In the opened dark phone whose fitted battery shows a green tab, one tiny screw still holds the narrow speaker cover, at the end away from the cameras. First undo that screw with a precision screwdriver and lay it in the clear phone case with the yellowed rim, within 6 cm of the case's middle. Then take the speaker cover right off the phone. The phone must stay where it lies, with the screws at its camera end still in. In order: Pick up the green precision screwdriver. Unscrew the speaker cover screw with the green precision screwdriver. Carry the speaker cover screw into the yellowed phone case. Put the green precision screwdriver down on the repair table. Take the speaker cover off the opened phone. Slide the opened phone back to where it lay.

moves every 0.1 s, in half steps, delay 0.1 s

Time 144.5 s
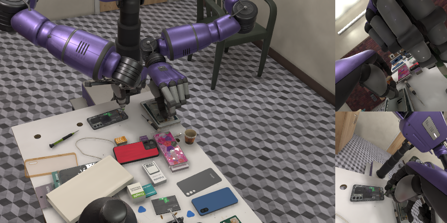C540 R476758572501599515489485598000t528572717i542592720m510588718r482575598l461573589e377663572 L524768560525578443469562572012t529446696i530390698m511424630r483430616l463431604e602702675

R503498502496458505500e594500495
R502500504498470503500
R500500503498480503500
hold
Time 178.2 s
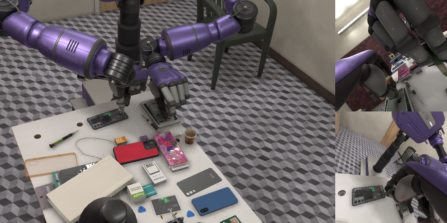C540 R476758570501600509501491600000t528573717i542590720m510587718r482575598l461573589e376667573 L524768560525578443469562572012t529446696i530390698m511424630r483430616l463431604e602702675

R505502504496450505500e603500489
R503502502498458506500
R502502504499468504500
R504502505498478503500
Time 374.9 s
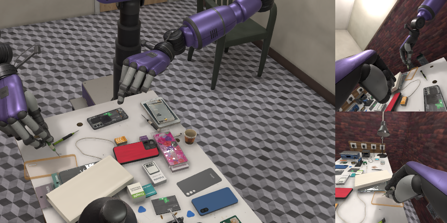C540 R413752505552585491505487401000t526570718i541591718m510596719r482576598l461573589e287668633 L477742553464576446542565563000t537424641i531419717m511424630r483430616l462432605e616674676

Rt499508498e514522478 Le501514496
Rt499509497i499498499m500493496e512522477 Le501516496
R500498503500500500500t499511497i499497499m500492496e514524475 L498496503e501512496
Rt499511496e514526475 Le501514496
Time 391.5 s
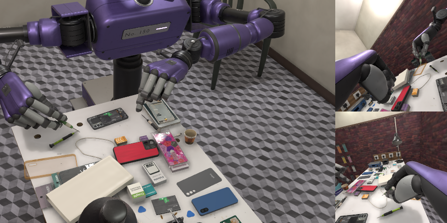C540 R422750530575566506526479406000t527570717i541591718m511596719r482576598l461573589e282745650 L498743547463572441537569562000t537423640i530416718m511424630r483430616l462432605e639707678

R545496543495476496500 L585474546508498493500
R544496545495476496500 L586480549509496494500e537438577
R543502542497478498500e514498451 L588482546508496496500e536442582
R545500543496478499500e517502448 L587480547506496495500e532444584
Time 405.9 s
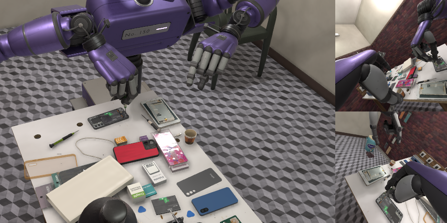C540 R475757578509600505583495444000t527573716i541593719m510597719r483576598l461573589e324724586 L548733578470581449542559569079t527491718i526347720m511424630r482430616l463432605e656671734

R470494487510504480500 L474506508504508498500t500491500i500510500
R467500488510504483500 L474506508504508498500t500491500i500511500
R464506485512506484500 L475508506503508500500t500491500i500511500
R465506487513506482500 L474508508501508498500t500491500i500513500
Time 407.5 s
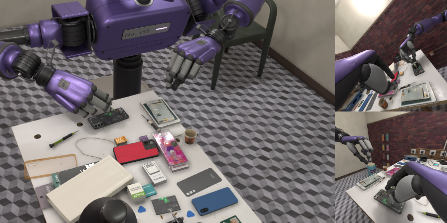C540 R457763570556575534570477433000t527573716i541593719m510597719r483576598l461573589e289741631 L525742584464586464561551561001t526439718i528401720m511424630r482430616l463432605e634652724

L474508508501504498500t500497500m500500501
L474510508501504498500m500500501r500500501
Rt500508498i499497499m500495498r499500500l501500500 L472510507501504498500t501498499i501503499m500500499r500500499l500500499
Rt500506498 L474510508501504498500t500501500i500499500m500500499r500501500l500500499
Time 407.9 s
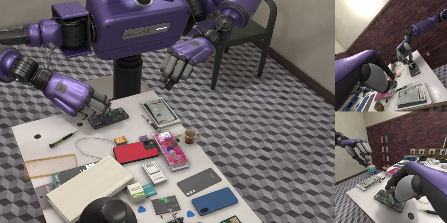C540 R456764569559573535569477432000t527573716i541593719m510597719r483576598l461573589e288741633 L518745586464587467565549559000t526436717i528402720m511424630r483430616l463432605e630651720

L474508508501506498500t500498499i500503499r500500499
L474508508501506498500t501492498i501508497m500500496r500499496l501499497
L475510506501504498500t501485496i502514495m500501494r500500495l501499495
L474510508501504498500t501486496i502513495m500500494r500500495
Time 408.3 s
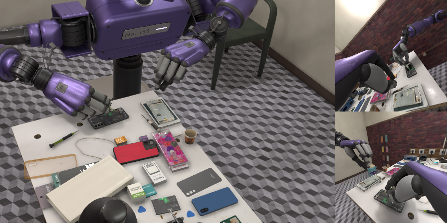C540 R456764569559573535569477432000t527572717i541593719m510597719r482576598l461573589e288741633 L513747588465588469568547557000t527431716i529408717m511424627r483429613l463431602e626649717

L474510508501504498500t500492498i501507498m500500494r500500495l501499496
L472508507503504500500t500501500i500500501m500500495r500499495l501499496
L472508507503504500500t500506502i499492503m500501500r500500499l501500500
L474508508501504498500t499506502m500502507r500500509l500501503e493514465
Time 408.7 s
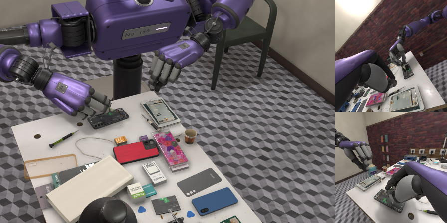C540 R456764569559573535569477432000t527572717i541593719m510597719r482576598l461573589e288741632 L507750589465589472570545555000t527431716i529408718m511424620r483429606l463430596e622648713

Re510504477 L474508508500504497500i499494501e495516466
L474508508501504498500t500501500m500500504r499499505l500501503e488514466
L472510507501504498500m500499503r499500501l500500503e485512466
Rt501508498 L474510505501504498500m500499503l500500503
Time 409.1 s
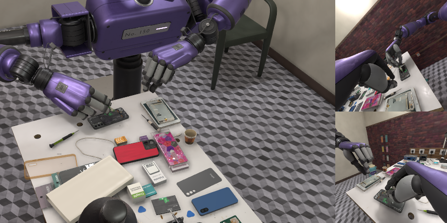C540 R456764569559573535569477432000t527572717i541593719m510597719r482576598l461573589e288742632 L502752590466590474572543554000t526436718i528401720m511425627r483430615l463431600e620648711

Rt501507498 L475510506500504500500m500499503l501500503
L475514504500504500500m500499501
L476516502501504498500e498526459
R499498502 L476514502t500499500e503530460
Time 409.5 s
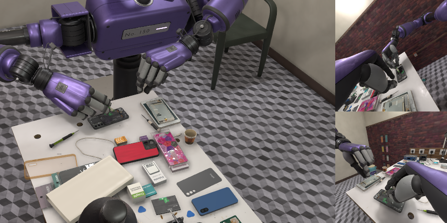C540 R456764569559573535569477432000t527572717i541593719m510597719r482576598l461573589e288742632 L496756591466591477575541552000t526435717i528400720m511424630r482430616l463431604e616649705

L477514500500502500500
L481516496
L482518491
L483520492
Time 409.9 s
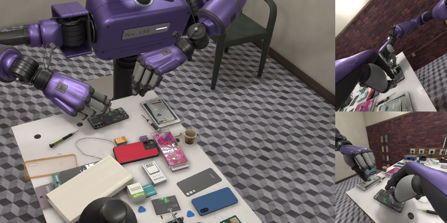C540 R456764569559573535569477432000t527572717i541593719m510597719r482576598l461573589e288742632 L492759591467592478576540551000t526434717i528400720m511424630r482430616l463431604e615651702

L483518492
L483518492
L485516494
L488514496
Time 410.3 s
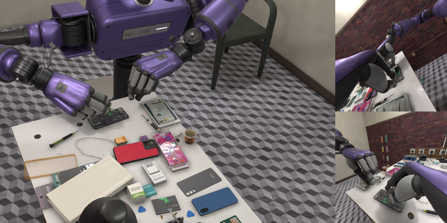C540 R456764569559573535569477432000t527572717i541593719m510597719r482576598l461573589e288742632 L488764588466592478576540551000t526434717i528400720m511424630r482430616l463431604e615655696

L491510496
L492506497
hold
hold
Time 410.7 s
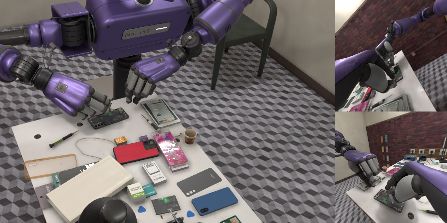C540 R456764569559573535569477432000t527572717i541593719m510597719r482576598l461573589e288742632 L486766587466591478576540551000t526434717i528400720m511424630r482430616l463431604e615659692

hold
hold
L497502500499500502500t500496500i501504500
L494506498498500503500
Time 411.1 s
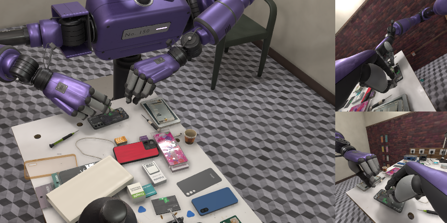C540 R456764569559573535569477432000t527572717i541593719m510597719r482576598l461573589e288742632 L486766587466591477576541551000t526434717i528400720m511424630r482430616l463431604e616659692

L491510496496500505500i501505500
L488512496495502506500t500497500i500504500
L488514496495502506500t500497500
L488512496497500508500i500504499
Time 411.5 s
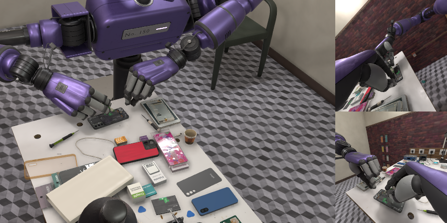C540 R456764569559573535569477432000t527572717i541593719m510597719r482576598l461573589e288742632 L483769585463590475575544549000t527430718i529406720m511424630r482430616l463431604e622670687

L488512496497500508500t501489497i502513496m500500496r500499496l501500497
L490512497495500506500t500494498i501508498m500501494r500500495l502499495
L491514496495500506500t500497499i501503499m500501494r500500495
L492514497i501503499m500500494r500500495l501499496
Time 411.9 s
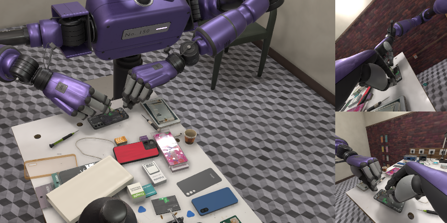C540 R456764569559573535569477432000t527572717i541593719m510597719r482576598l461573589e288742632 L481772584460588473573548548000t527429718i529408720m511424625r482430612l463430600e629682682

L492514497t500497499m500500495r500499495l500500496
L493510500m500499496l500499497
L493506500r500498498l500500499
L492504497t500494498i501508498m500499500
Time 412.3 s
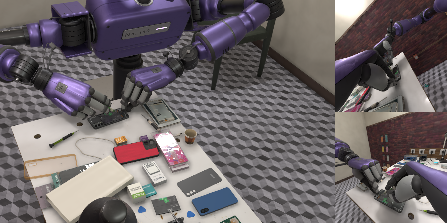C540 R456764569559573535569477432000t527572717i541593719m510597719r482576598l461573589e288742632 L480775583459587473573550548000t527429717i529407720m511424619r483429607l463430596e629686680

Lt501484494i503518493
Lt503475490i505527489m500499497r499499497l501499498
Lt502478491i504524490m500500495r499499495l501499496
Lt501486494i502516494m500500495
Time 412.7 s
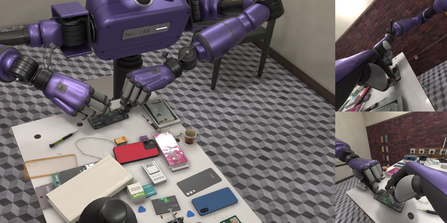C540 R456764569559573535569477432000t527572717i541593719m510597719r482576598l461573589e288742632 L479775583459587473573550548000t527427717i531408720m511423618r483428605l462429595e629687679

Lt499493496i499509496m500499495r500499495l500499496
Lt499501499i499501499m500499495r500499496l500499496
Lt499502500i499499500m500499496r500498497l499499497
R499500502 Lt499502500m500500501r500499501l500500501
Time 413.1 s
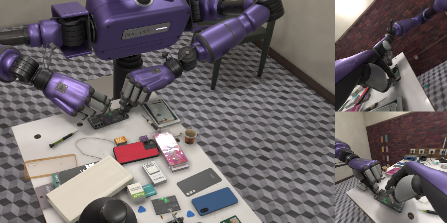C540 R456764569559573535569477432000t527572717i541593719m510597719r482576598l461573589e288742632 L479775583458587473572550548000t527429716i530407720m511422610r483427598l461428589e629688679

Lm500501505r500500504l501501504
R500502503 Lt501493497i502510497m500501507r501501506l501502506
R502502504 Lt502482493i504520492m500501504r501500503l501501503
R502502504 Lt502480492i504522491m500499497r500498497l500499498
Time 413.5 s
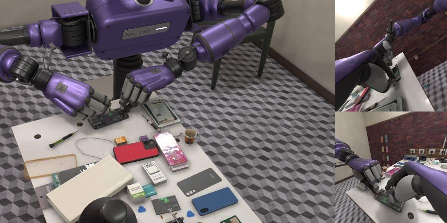C540 R456764569559573535569477432000t527572717i541593719m510597719r482576598l461573589e288742632 L479775583458587473572550548000t527429715i530407720m511423615r483427602l461429593e629688679

R502500504 Lt501488495i502513494m500499495r500499495
R502500504 Lt498510502i496493502m500501515r500504513l501503511
Li496493502
R500502503t501508498 Lt499510501
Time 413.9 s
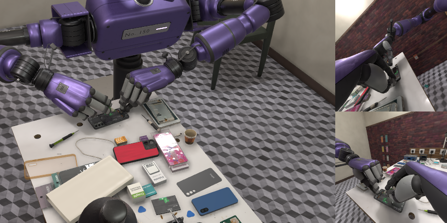C540 R457764570559573535569477432000t527572717i541593719m510597719r482576598l461573589e288742632 L479775583458587473572550548000t527429715i532408719m511423616r484428603l462430594e629688679

Rt500507498 Lt499508502i500499501
Rt501508498 Li500502500
Rt500507498 Lt500510502i500503499r499500500
Rt501508498 Lt501500500i501512496m500500498r499499498l501500499
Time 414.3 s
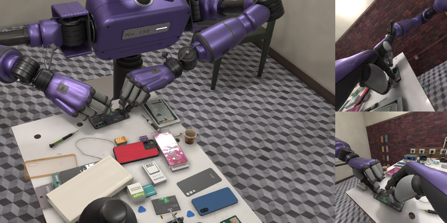C540 R457765570559573535569477432000t527572717i541593719m510597719r482576598l461573589e288742632 L479775583458587472572550548000t526433715i530403721m511424630r484430615l462432604e629687679

Rt501509496i499496498m500494497 Lt502490496i503521492m500501494r499500495l501499495
Rt501511496i499495498m500493497 Lt502480494i504527489r500500495l502499495
Rt501508497i499496499m500494497 Li504522490m500500494r500500495l502499496
Rt500506498i499497499m500495498 L498500503t501489496i502515494m500500494r500499495l501499496
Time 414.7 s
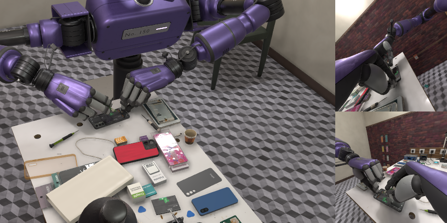C540 R457765570559573535569477432000t527573717i542593719m510597719r482576598l461573589e288742632 L479775583458587473572550548000t527432714i531412718m511425624r483430610l463431599e629687679

Lt500497498i500508497m500500494r500499495l501499496
Lt499504500i497501499m500500495r500499495l500499496
Lt499509502i498495502m500500495r500499495l500499496
Lm500500495r499499495l500499496
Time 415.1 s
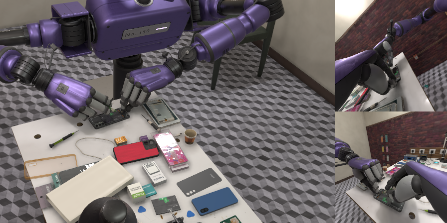C540 R457765570559573535569477432000t527572717i541593719m510597719r482576598l461573589e288742632 L479775583458587472572550548000t527433714i531412718m511424617r483429605l463429595e629688679

Lt500501500i501504498m500498499r499497498l500499499
Lt501489497i503518493r499498500l500500501
Lt502481494i504524490m500498500r500498500l500499500
Lt502484495i503519492m500499496r500498497l500499497
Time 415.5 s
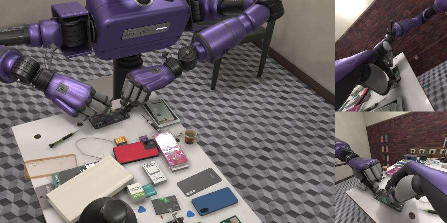C540 R457765570559573535569477432000t527572717i541593719m510597719r482576598l461573589e288742632 L479775583458587473572550548000t527433714i531412718m511423615r482427602l462428592e629687679

Lt500492497i500511495m500499495r500499496
Lt499500499i498504498m500499495r500499496l499499497
Lt499507501i498497501m500499495r500499496l499499497
Lt499510502i499494502m500499498r500498498l500499499
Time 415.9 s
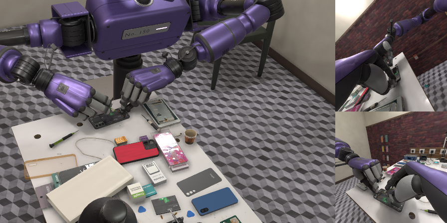C540 R457765570559573535569477432000t527572717i541593719m510597719r482576598l461573589e288742632 L479775583458587473572550548000t527433714i531412718m511421609r483426597l461427589e629688679

Lm500501504r500500503l501501503
Lt500498500i501506498m500502508r501502507l502503506
Lt502486496i503518492r500502505
Lt502480494i503523490m500500501r500500501l501500500
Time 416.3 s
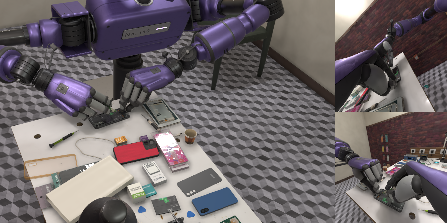C540 R457765570559573535569477432000t527572717i541593719m510597719r482576598l461573589e288742632 L479775583458587473572550548000t526435714i531408719m511422612r483426600l461428591e629687679

Lt501484495i502517492m500499496r500499496l500498497
Lt501492498i501510496m500499495l500499496
Lt500499500i499503499m500499495r500499496l499499497
Lt499507501i498496501m500499495r500499496l499498497
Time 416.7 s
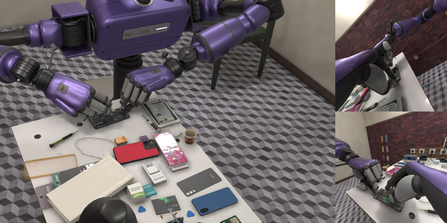C540 R457765570559573535569477432000t527572717i541593719m510597719r482576598l461573589e288742632 L479775583458587473572550548000t527432714i533412718m511421610r484426599l461427590e629688679

Lt499510502i498493502m500499498r499498498
Lm500501504r500500503l501501503
Lt501497500i501507498m500502509r500502506l502503506
Lt502485496i503519492m500502507
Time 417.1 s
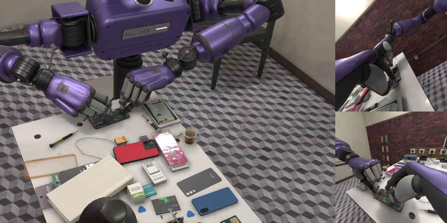C540 R457765570559573535569477432000t527572717i541593719m510597719r482576598l461573589e288742632 L479775583458587472572550548000t526435714i530406720m511421608r483424597l460426588e629687679

Lt502480494i503522490m500500501r500500501l501500501
Lt501486496i501514494m500499495r499499496l500498496
Lt501495498i500507497
Lt500502500i499500500m500499495r500499496l500499497
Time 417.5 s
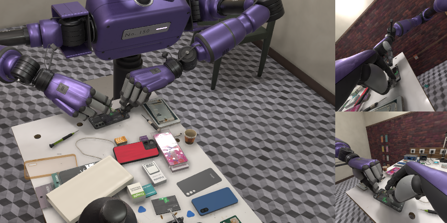C540 R457765570559573535569477432000t527572717i541593719m510597719r482576598l461573589e288742632 L479775583458587473572550548000t526431714i532411718m511421611r483426599l461427590e629688679

Lt500509502i499494503m500499495r500499496l499498497
Lt499510502i498493503m500499500r500499499l501500500
Lm500501506r500501504l501502504
Lt500496499i501508496m500502509r500502507l502503506
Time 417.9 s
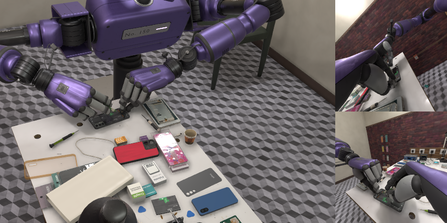C540 R457765570559573535569477432000t527572717i541593719m510597719r482576598l461573589e288742632 L479775583458587472572550548000t526434714i530406720m511420607r483425595l460425587e629688679

Lt502484496i503520492m500502506
Lt503480494i504523490m500501500r500499500l501500500
Lt502484495i503516493m500499496r500498497l500499497
Lt501493497i501509496m500499495r500499496l500499496
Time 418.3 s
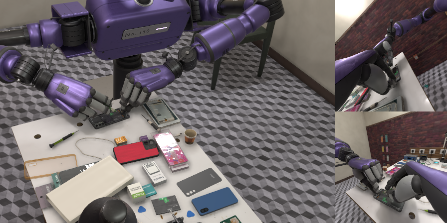C540 R457765570559573535569477432000t527572717i541593719m510597719r482576598l461573589e288742632 L479775583458587473572550548000t527431713i532412718m511423614r483426601l462428592e629688679

Lt499500499i498502499m500499495r500499496l499499497
Lt499507502i497496502m500499495r500499496l499498497
Lt499510503i498493503m500499498r499498498l500499499
Lt499507502i499496502m500501504r500501503l502501503
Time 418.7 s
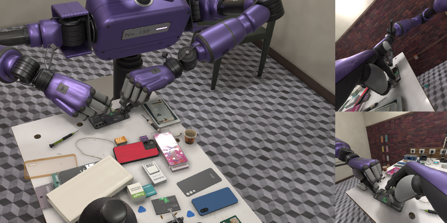C540 R457765570559573535569477432000t527572717i541593719m510597719r482576598l461573589e288742632 L479775583458587472572550548000t526433713i531410718m511421608r484425596l460426588e629688679

Lt501495498i502509496m500502508r500502506l502503506
Lt502483495i504521491m500501506l501502504
Lt502481494i503521490m500500501r499500500l500500501
Lt501488497i501513495m500499495r500499496l500498496
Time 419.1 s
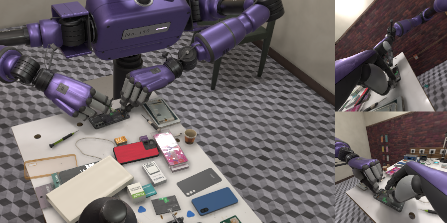C540 R457765570559573535569477432000t527572717i541593719m510597719r482576598l461573589e288742632 L479775583458587473572550548000t527431713i532412717m511422614r483426601l461429592e629688679

Lt500496499i499506498
Lt500503501i499499501m500499495r500499496l500498497
Lt499510502i498493503m500499495r499499496l499498497
Lm500500501r500499500l500500501
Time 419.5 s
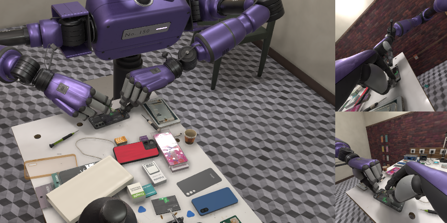C540 R457765570559573535569477432000t527572717i541593719m510597719r482576598l461573589e288742632 L479775583458587472572550548000t526432714i531409719m511421608r483425597l461426588e629688679

Lt500501500i500503499m500501507r500502505l501503505
Lt502488497i503516493m500502508r500502507l502503506
Lt503480494i504522490m500500503r500501503l501501502
Lt502484495i503515493m500499497r500499498l500499498
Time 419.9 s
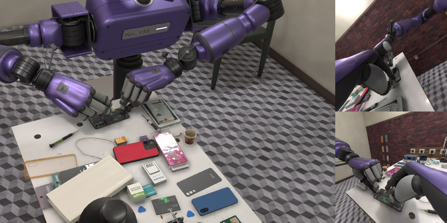C540 R457765570559573535569477432000t527572717i541593719m510597719r482576598l461573589e288742632 L479775583459587473572550548000t526433714i531411718m511422613r483426601l461428592e629687679

Lt501492497i501509496m500499495r500499496l500498496
Lt500500499i499502499m500499495r500499496
Lt499507502i497496502m500499495r500499496l500498497
Lt499510503i498493503m500499498r499498498l500499499
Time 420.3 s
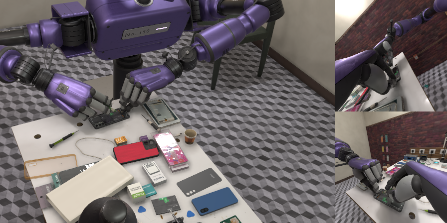C540 R457765570559573535569477432000t527572717i541593719m510597719r482576598l461573589e288742632 L479775583458587472572550548000t527432713i532410718m512421608r483425597l461426588e629688679

Lm500501504r500500503l501501503
Lt500497499i501508497m500502509r500502506l502503506
Lt502485495i503520491m500502507
Lt503481494i504524490m500500501r500500501l500500501
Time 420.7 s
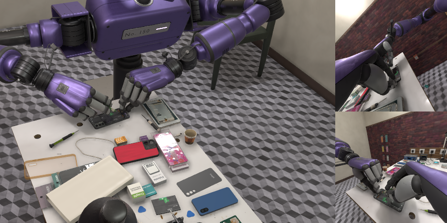C540 R457765570559573535569477432000t527572717i541593719m510597719r482576598l461573589e288742632 L479775583459587473572550548000t526433714i531410719m512422613r483426601l461428592e629687679

Lt502484495i503516493m500499496r500499497l500499497
Lt501492497i500509496m500499495r500499496
Lt500500499i498502499m500499495r499499496l500498497
Lt499507501i497496502m500499495r499499496l500498497
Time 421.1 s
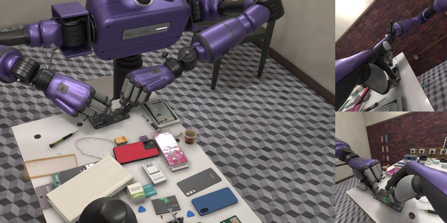C540 R457765570559573535569477432000t527572717i541593719m510597719r482576598l461573589e288742632 L479775583458587473572550548000t527431714i533411718m512421611r484425599l461427590e629688679

Lt499510502i498493503m500499498r499498498l500499498
Lm500501504r500501503l501502502
Lt500498500i501505498m500502509r501502507l501503506
Lt501487497i503518493
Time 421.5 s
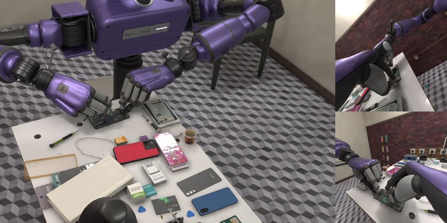C540 R457765570559573535569477432000t527572717i541593719m510597719r482576598l461573589e288742632 L479775583458587472572550548000t526435714i530404720m512421610r483425598l461427589e629687679

Lt502480494i504522490m500500502r500500501l501500501
Lt501485495i502515493m500499496r499499496l500498497
Lt501493498i500508497m500499495
Lt500501500i499502500m500499495r500499496l500498497
